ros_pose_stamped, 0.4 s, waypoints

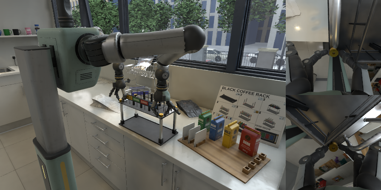R 404 -283 204, 0 1 -100, 80 -59 0, 27, tips 0 -23 145, 23 99 132, 0 22 146, -23 98 134. L 394 74 204, 0 -2 -100, -3 -100 2, 28, tips 0 24 145, 23 -100 131, 0 -22 146, -23 -100 131. Base. Camera -325 -874 661, 66 67 -34, 71 -71 -2
right_pose: {position: {x: 0.4044, y: -0.2831, z: 0.2042}, orientation: {x: -0.893, y: -0.450, z: -0.002, w: 0.002}}
right_gripper: {position: 0.0268}
right_thumb: {thumb_x: 0.0000, thumb_y: -0.0229, thumb_z: 0.1447}
right_index: {index_x: 0.0230, index_y: 0.0991, index_z: 0.1324}
right_middle: {middle_x: 0.0000, middle_y: 0.0216, middle_z: 0.1464}
right_ring: {ring_x: -0.0230, ring_y: 0.0976, ring_z: 0.1336}
left_pose: {position: {x: 0.3936, y: 0.0739, z: 0.2039}, orientation: {x: 1.000, y: -0.015, z: 0.000, w: 0.008}}
left_gripper: {position: 0.0281}
left_thumb: {thumb_x: 0.0000, thumb_y: 0.0237, thumb_z: 0.1446}
left_index: {index_x: 0.0230, index_y: -0.1001, index_z: 0.1315}
left_middle: {middle_x: 0.0000, middle_y: -0.0220, middle_z: 0.1462}
left_ring: {ring_x: -0.0230, ring_y: -0.1003, ring_z: 0.1311}
base: {forward: 0.0000, left: 0.0000, turn_left: 0.000}

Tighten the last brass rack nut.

right_pose: {position: {x: 0.4044, y: -0.2829, z: 0.2042}, orientation: {x: -0.893, y: -0.450, z: -0.002, w: 0.002}}
right_gripper: {position: 0.0061}
right_thumb: {thumb_x: 0.0000, thumb_y: -0.0182, thumb_z: 0.1438}
right_index: {index_x: 0.0230, index_y: 0.1017, index_z: 0.1299}
right_middle: {middle_x: 0.0000, middle_y: 0.0162, middle_z: 0.1460}
right_ring: {ring_x: -0.0230, ring_y: 0.1026, ring_z: 0.1290}
left_pose: {position: {x: 0.3937, y: 0.0740, z: 0.2039}, orientation: {x: 1.000, y: -0.016, z: 0.000, w: 0.008}}
left_gripper: {position: 0.0133}
left_thumb: {thumb_x: 0.0000, thumb_y: 0.0153, thumb_z: 0.1429}
left_index: {index_x: 0.0230, index_y: -0.1000, index_z: 0.1314}
left_middle: {middle_x: 0.0000, middle_y: -0.0102, middle_z: 0.1433}
left_ring: {ring_x: -0.0230, ring_y: -0.1000, ring_z: 0.1313}
base: {forward: 0.0000, left: -0.0001, turn_left: 0.000}
